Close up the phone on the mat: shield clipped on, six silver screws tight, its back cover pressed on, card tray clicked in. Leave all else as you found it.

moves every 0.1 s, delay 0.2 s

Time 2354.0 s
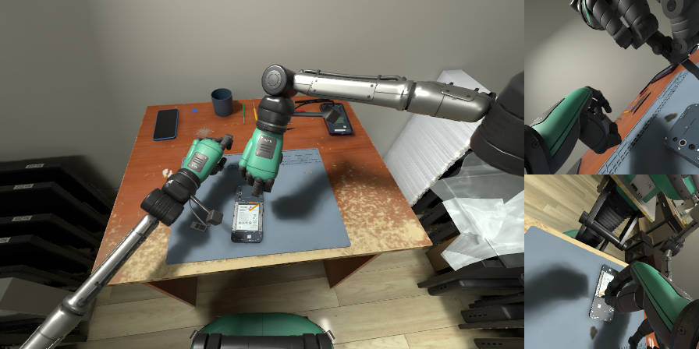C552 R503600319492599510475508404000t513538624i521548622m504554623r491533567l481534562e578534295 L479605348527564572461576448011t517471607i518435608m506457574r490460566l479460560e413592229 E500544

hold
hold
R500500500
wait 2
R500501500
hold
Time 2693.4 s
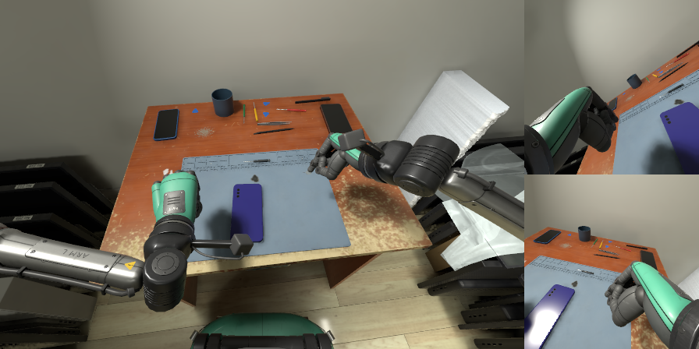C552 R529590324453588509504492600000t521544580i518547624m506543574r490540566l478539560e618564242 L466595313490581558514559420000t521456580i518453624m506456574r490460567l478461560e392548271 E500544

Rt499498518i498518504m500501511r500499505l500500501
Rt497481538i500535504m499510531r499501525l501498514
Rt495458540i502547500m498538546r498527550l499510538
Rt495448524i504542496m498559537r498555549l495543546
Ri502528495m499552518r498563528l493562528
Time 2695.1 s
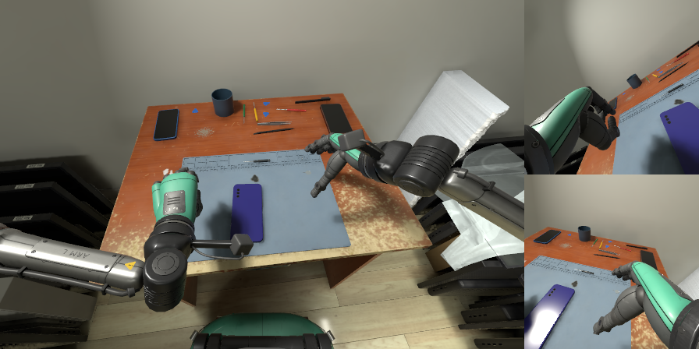C552 R529590324453588509504492600096t515488623i521604625m504606625r488607622l472604602e618564242 L466595313490581558514559420034t518477620i517417629m504440613r489455600l478463582e392548271 E500544

Lt499515498m500479501r500462503l497456502
Lr501483498l500481494
Lr501492498l500490495
hold
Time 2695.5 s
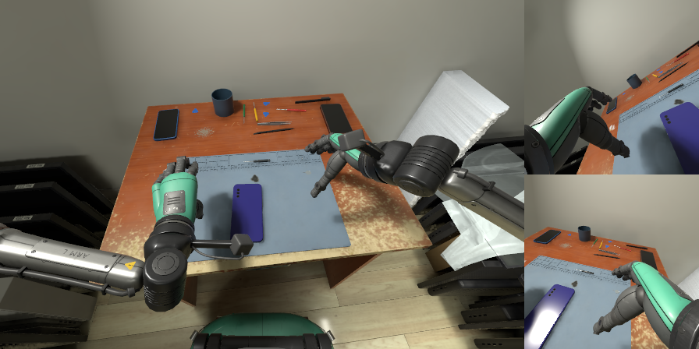C552 R529590324453588508504492600096t515488623i521604625m504606625r488607622l472604602e618564242 L466595313490581558514559420096t515512623i521399626m504395626r487395622l473401605e392548271 E500544

hold
hold
hold
hold
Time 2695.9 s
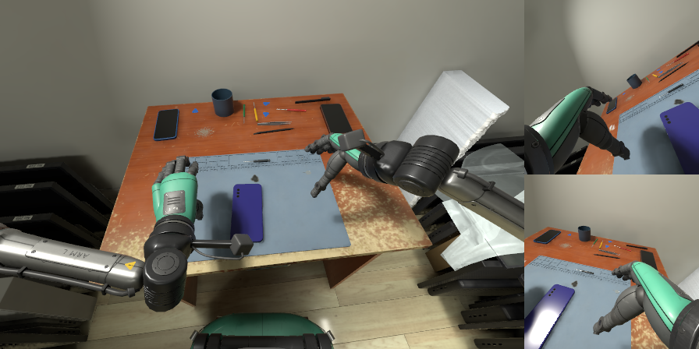C552 R529590324453588508504492600096t515488623i521604625m504606625r488607622l472604602e618564242 L466595313490581558514559420096t515512623i521399626m504394626r487393621l472395602e392548271 E500544

hold
hold
hold
hold
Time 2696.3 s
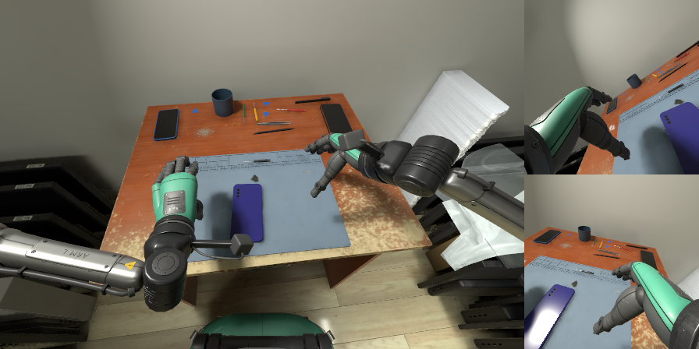C552 R529590324453588508504492600096t515488623i521604625m504606625r488607622l472604602e618564242 L466595313490581558514559420096t515512623i521399626m504394626r487393621l472395602e392548271 E500544

hold
hold
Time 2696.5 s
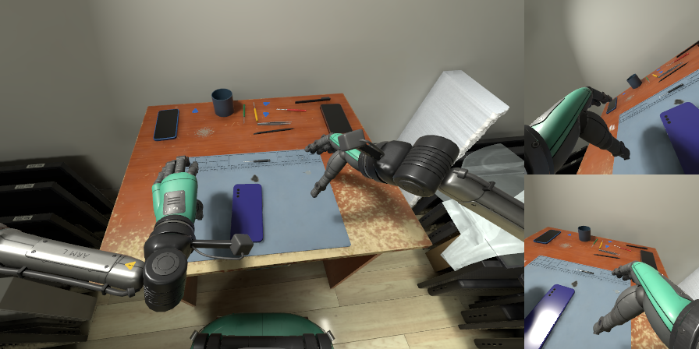C552 R529590324453588508504492600096t515488623i521604625m504606625r488607622l472604602e618564242 L466595313490581558514559420096t515512623i521399626m504394626r487393621l472395602e392548271 E500544

hold
hold
hold
hold
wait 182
done
